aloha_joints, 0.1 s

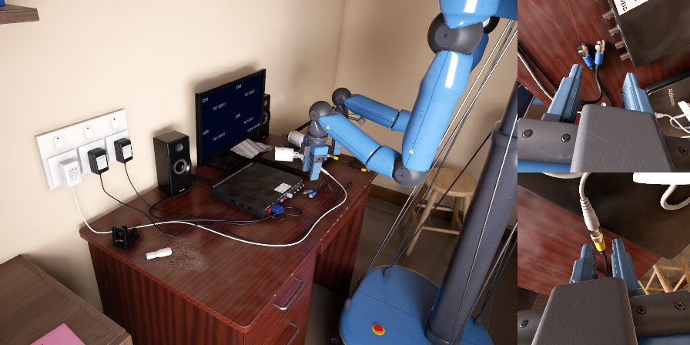R joints -12 6 99 -1 -107 -27, 455 -138 56, -3 -2 -100, 63 -77 0, 22. L joints -9 -2 114 2 -107 63, 426 155 90, 8 -5 -100, 80 -59 9, 48. Torso joints 677. Base. Camera -55 1230 708, 48 -74 -48, -83 -56 3
[-0.152, -0.037, 1.994, 0.035, -1.871, 1.097, 0.51, -0.210, 0.099, 1.734, -0.011, -1.861, -0.477, 0.23, 0.677, 0.000, 0.000, 0.000]

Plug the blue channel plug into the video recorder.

[-0.152, -0.037, 1.994, 0.036, -1.871, 1.097, 0.51, -0.211, 0.118, 1.798, -0.012, -1.945, -0.477, 0.23, 0.677, 0.000, 0.000, 0.000]
